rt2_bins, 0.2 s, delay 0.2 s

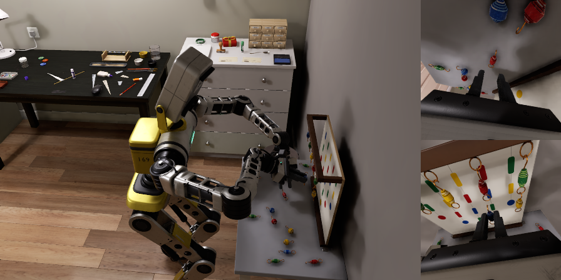R 542 -91 244, 91 0 -41, 0 -100 0, 14. L 500 51 60, 14 -54 -83, 97 24 0, 30. Base. Camera 333 -1134 1205, -10 79 -61, 99 11 -3

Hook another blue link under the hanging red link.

0 131 128 128 128 128 128 234 128 128 126 128 128 128 185 128 128 128
